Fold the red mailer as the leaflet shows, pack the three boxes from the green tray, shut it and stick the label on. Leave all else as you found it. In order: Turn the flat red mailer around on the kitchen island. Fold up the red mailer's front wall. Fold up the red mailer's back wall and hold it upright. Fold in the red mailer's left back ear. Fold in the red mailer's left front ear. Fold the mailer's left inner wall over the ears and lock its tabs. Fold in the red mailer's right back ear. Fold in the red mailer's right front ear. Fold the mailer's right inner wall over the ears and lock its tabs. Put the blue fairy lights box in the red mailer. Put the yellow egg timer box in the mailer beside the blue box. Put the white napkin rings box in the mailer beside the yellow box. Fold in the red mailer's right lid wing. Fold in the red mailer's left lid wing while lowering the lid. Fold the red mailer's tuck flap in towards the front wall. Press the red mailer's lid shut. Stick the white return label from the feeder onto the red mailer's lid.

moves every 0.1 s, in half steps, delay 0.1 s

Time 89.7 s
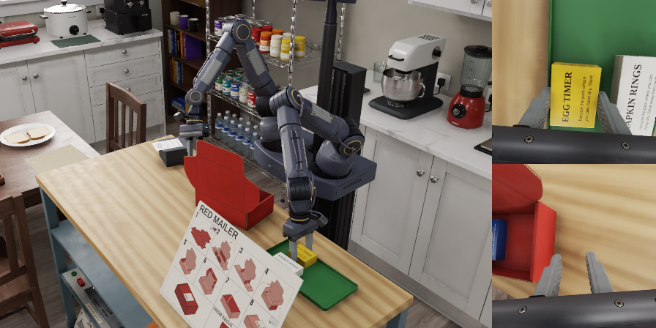C529 R457740692503585448417531546030e495637766 L552766584510599490424500435054e539666656

hold
hold
L500474503
L495428509499504502500
L484398526500516500500
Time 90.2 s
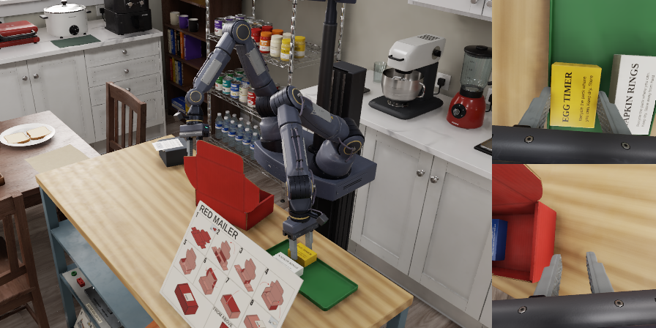C529 R457740692503585448417531546030e495637766 L551761584509599489423500436054e541663659

L469400550500534500500
L466426567500552500500
L471454577501570498500e540440569
L479476579501582498500e548444558
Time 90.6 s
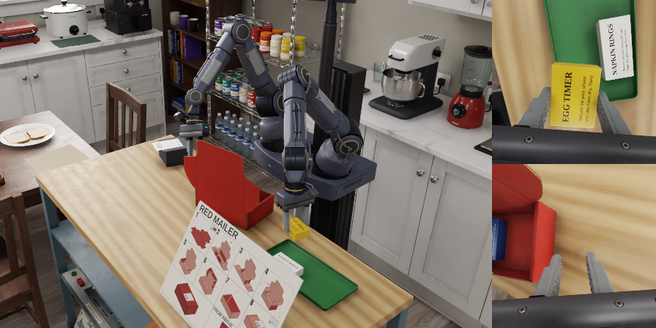C529 R457740693503585448417531546030e495637766 L545745596505599486406500466054e548649673

L483486581500586500500
L484488577500584500500
L484486577500584500500
L474488582501580498500
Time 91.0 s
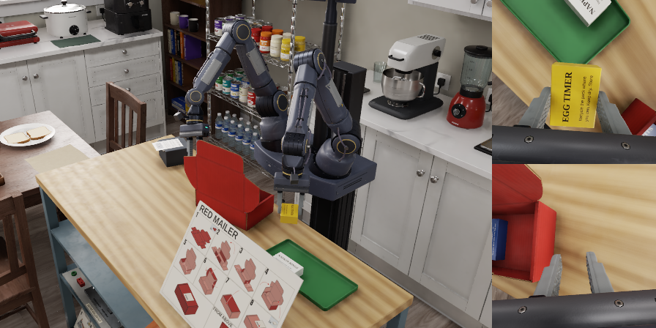C529 R457740692503585448417531546030e495637766 L541742613496599486404500527054e562638681

L458492587500572500500
L438498586500552500500
L420504579500526500500e476506542
L408508575e449518549
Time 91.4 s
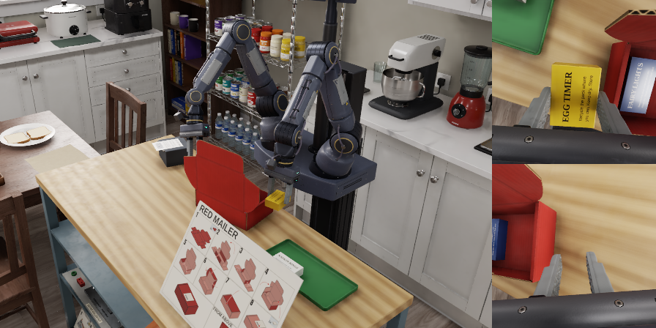C529 R457740692503585448417531546030e495637766 L529742630492599488421501561054e567635689

L402510572e444524550
L403510571502500501500e449526546
L405510572e449530546
L406510571
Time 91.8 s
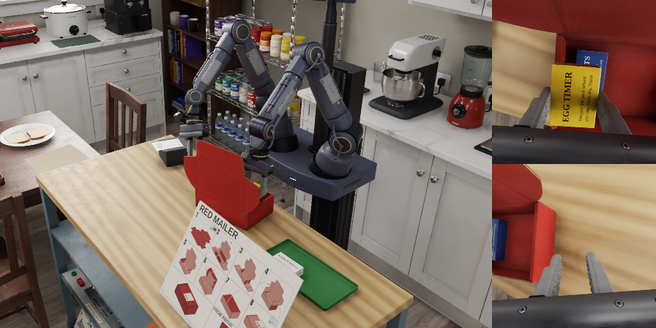C529 R457740693503585448417531546030e495637766 L509744645492599489421501561054e556640699

L405510569
L426508553
L463504529
hold
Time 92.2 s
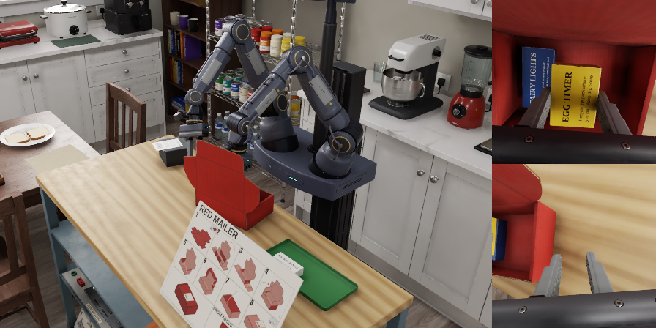C529 R457740693503585448417531546030e495637766 L494746656492599489421501561054e549646706

hold
hold
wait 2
L505496497
hold
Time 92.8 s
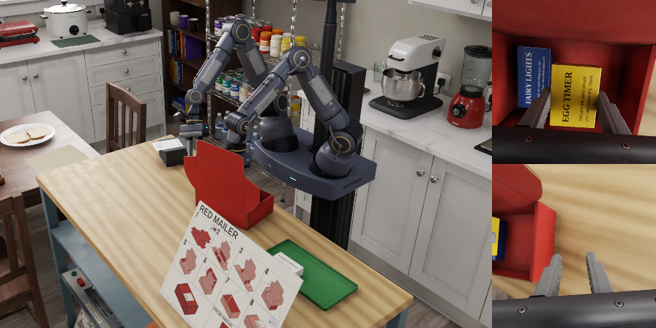C529 R457740693503585448417531546030e495637766 L494746656492599489421500561054e549646706

hold
hold
L500534500
L500568500
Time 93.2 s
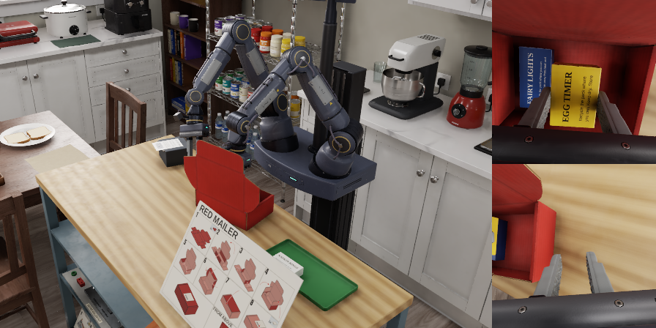C529 R457740693503585448417531546030e495637766 L494746655492599489421500561054e548646705

L503588500
L502580501e458536489
L504560501
L506536499
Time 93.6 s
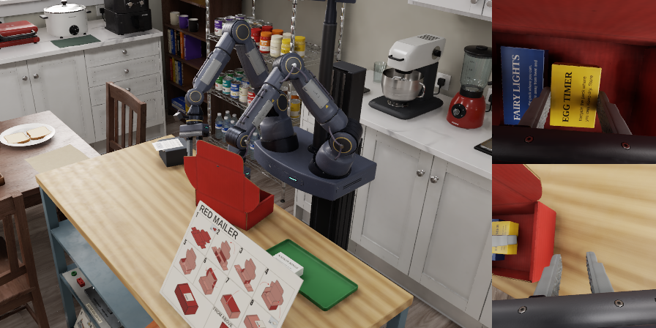C529 R457740693503585448417531546030e495637766 L494764655492599489421501561054e540653703

L515516491
L524506483
L521502486
hold
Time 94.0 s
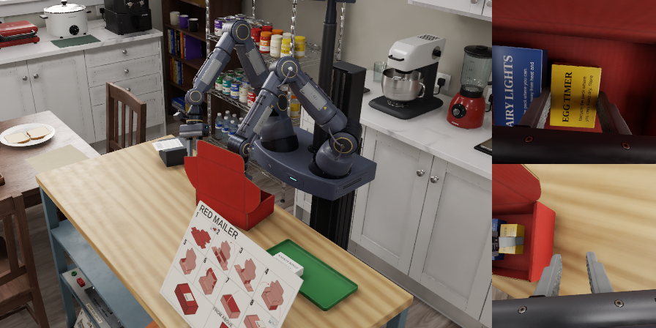C529 R457740693503585448417531546030e495637766 L497767653492599489421500561054e540653700

L504502498
hold
L504502498500500500510
L504500498500500500508
L504490498
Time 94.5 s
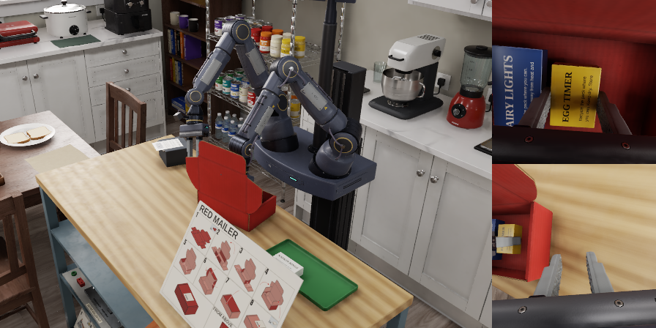C529 R457740693503585448417531546030e495637766 L497767653492599489421500561056e540653700

L504444498
L509398495
L539392475
L573420451e564452485
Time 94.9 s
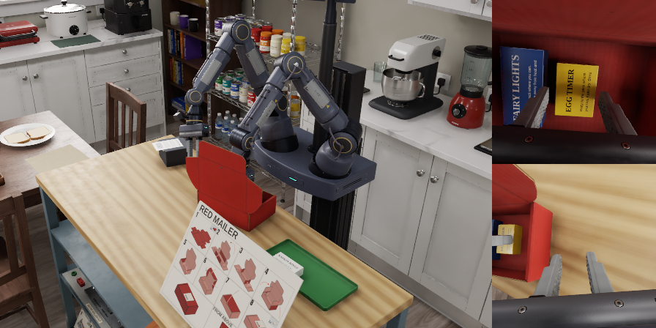C529 R457740693503585448417531546030e495637766 L498754652491599489421500561062e549645701

L597452432
L606472427
L609480424
L610482422
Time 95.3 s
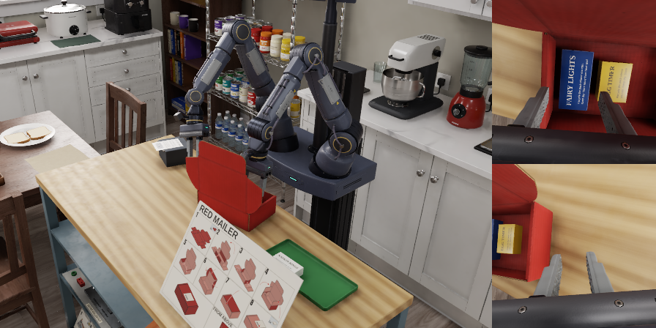C529 R457740692503585448417531546030e495637766 L518744638491599489421500561062e562637692

L604484417498490499500e542486452
L592490410498478499500e517498454
L561502397500452500500e468520453
L531512383500426500500e425544446
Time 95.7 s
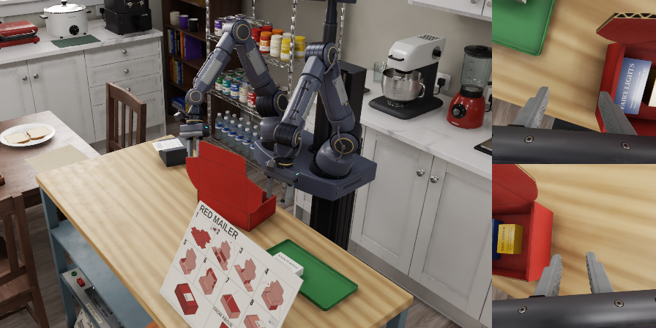C529 R457740693503585448417531546030e495637766 L537742620492599488415500553062e566636682

L508520380498410499500
L501520382498408499500
L500520383500410500500
L501520382499410502500
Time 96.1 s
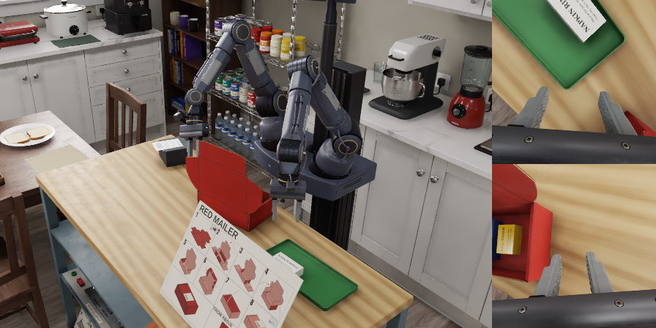C529 R457740692503585448417531546030e495637766 L539746595502599486400501493062e547651669

L500522383499408502500
L499520393499416502500
L500514430499444502500
L502504476
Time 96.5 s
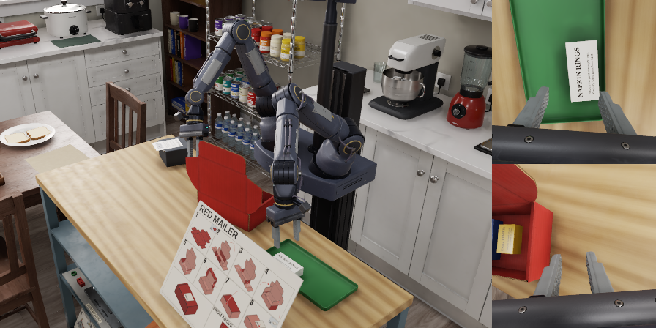C529 R457740692503585448417531546030e495637766 L539750572509599490423501436062e540669652

hold
hold
hold
L500498500500500500500
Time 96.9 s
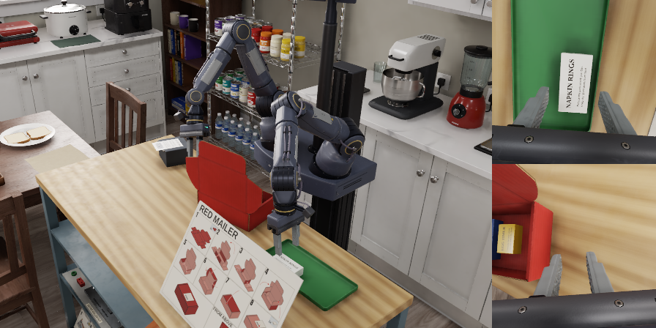C529 R457740693503585448417531546030e495637766 L539750571509599490425500434062e540669652

L500510500500500500505
L503530500e488522495
L503546500
L503550500
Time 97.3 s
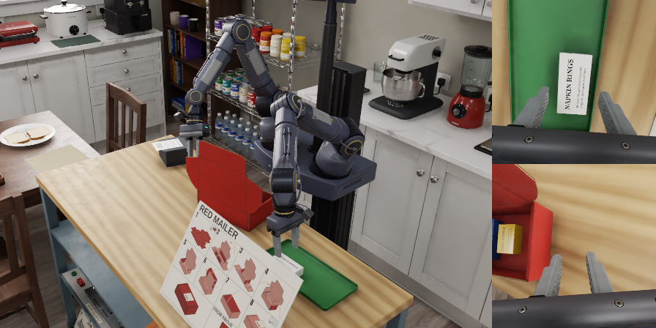C529 R457740692503585448417531546030e495637766 L539755571509599490425500434062e538672651

L502550501
L502550501
L500538503
L502518501
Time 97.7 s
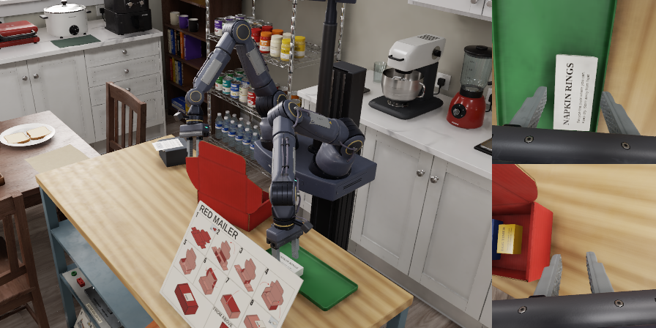C529 R457740692503585448417531546030e495637766 L539764571509599490425500434067e537676649

hold
L502498501
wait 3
L500498503
L499498504
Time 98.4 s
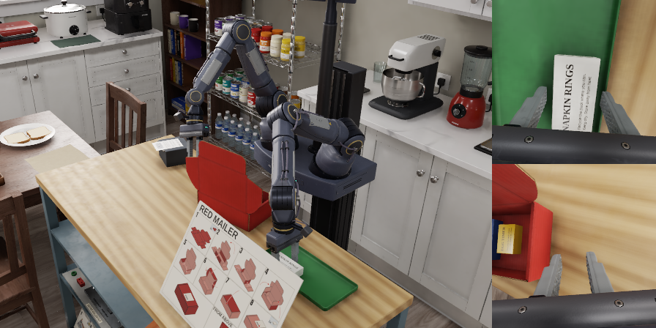C529 R457740692503585448417531546030e495637766 L538767571509599490425500434067e537677649

hold
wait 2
L502498501500500500473
hold
hold
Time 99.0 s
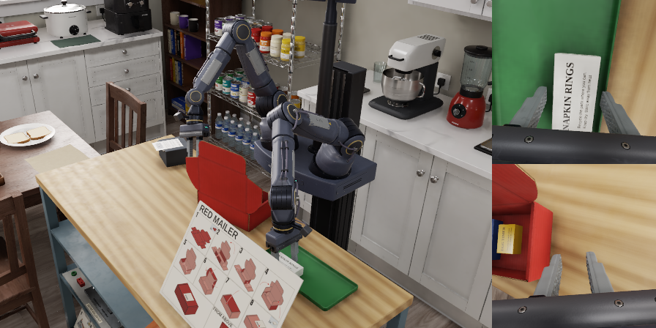C529 R457740692503585448417531546030e495637766 L538766571509599490425500434064e537676649

hold
hold
hold
L499474504500502500500
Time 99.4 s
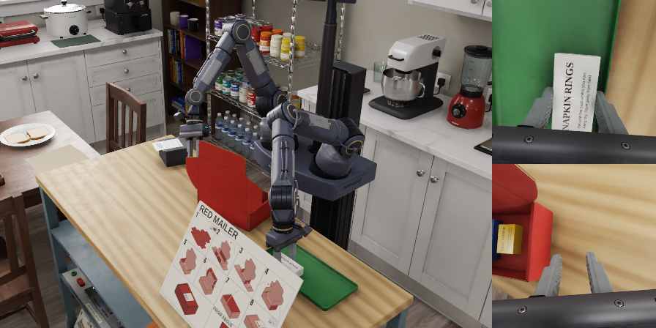C529 R457740692503585448417531546030e495637766 L538766571509599490425500434049e537677649

L495428512500506500500
L487398531500516500500
L479402560500530500500e507430568
L483430584500550500500e511426584
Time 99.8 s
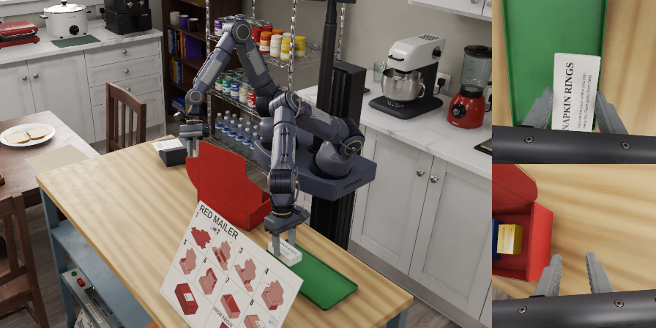C529 R457740692503585448417531546030e495637766 L536750577508599489418500443049e539665657

L496452600500572500500
L512474603501582498500
L518482605501588498500
L520488602500586500500
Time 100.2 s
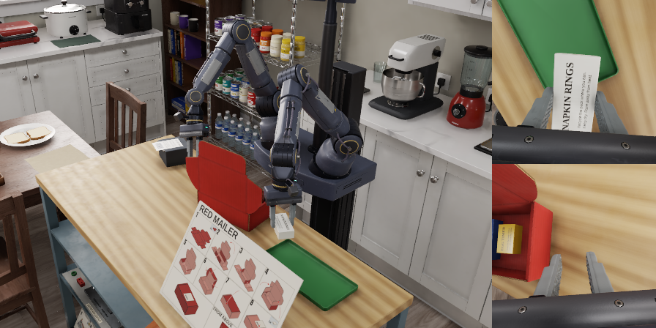C529 R457740693503585448417531546030e495637766 L536743598501599486400500495049e549647674

L520488602500586500500
L509490603501582498500
L489492605501572498500e564464545
L459496604500554500500e529480550
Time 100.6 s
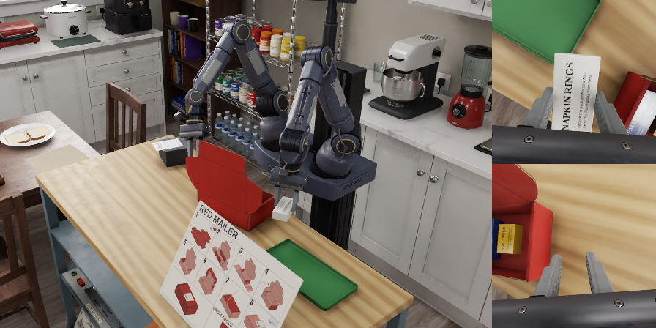C529 R457740692503585448417531546030e495637766 L538741619493599488414500550049e567635683

L428502591500528500500e489498551
L410506579e459514550
L400508575500502500500
L402508572
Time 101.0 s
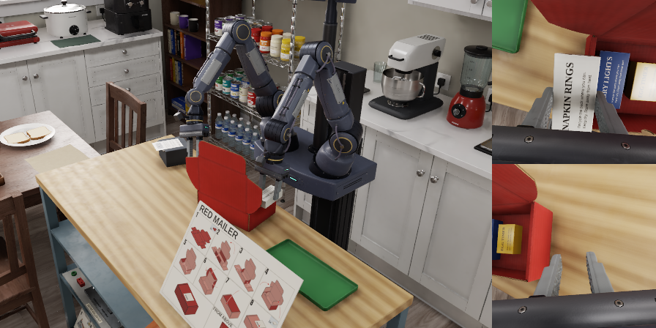C529 R457740692503585448417531546030e495637766 L520743636492599488421501561049e562637694

L405508572
L401508574
L402506572e451538548
L403508571e450540545
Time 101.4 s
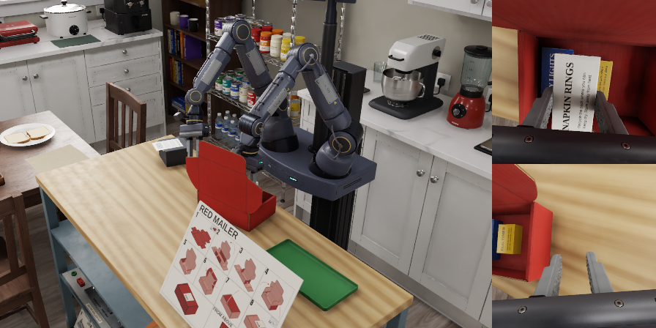C529 R457740693503585448417531546030e495637766 L503744650492599488421501561049e554641701

L402508572502500501500e451544540
L423506559
L462502531
hold
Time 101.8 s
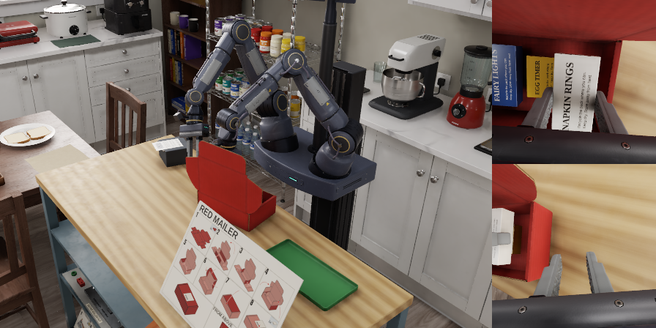C529 R457740693503585448417531546030e495637766 L485746663492599489421501561049e545650711

hold
hold
hold
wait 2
L504498498
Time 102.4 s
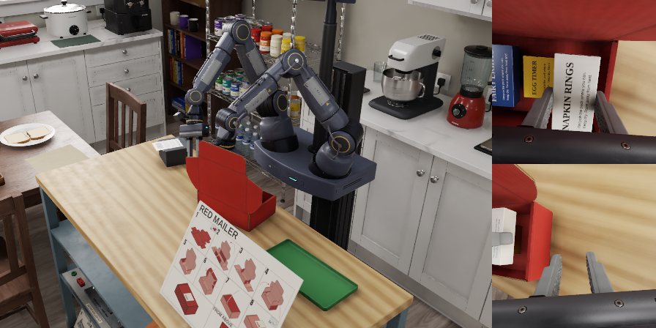C529 R457740693503585448417531546030e495637766 L485746663492599489421500561049e545650710

hold
hold
hold
L503526500
L503554500
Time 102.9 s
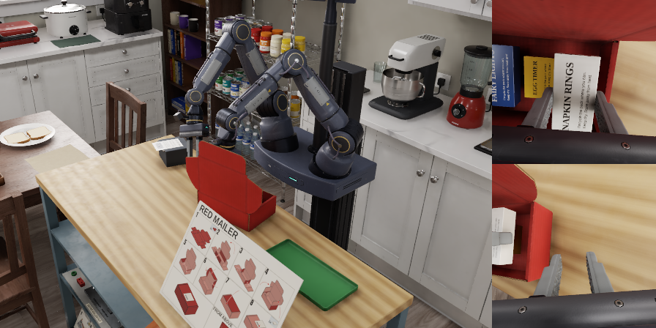C529 R457740693503585448417531546030e495637766 L485748662492599489421500561049e544650710

L502570501
L502570501
L500550503
L499530504
